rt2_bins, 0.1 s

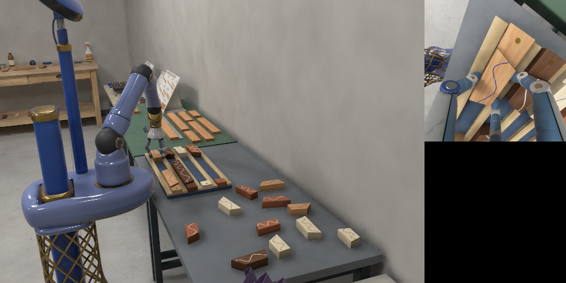R 330 413 49, 0 1 -100, 100 -2 0, 59, tips 0 -37 151, 32 19 151, -33 20 151. Base. Camera -66 -1655 807, 30 90 -32, 94 -33 -3

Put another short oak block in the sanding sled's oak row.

0 128 128 129 128 128 128 144 128 128 128 128 129 128 128 129 128 128 128 128
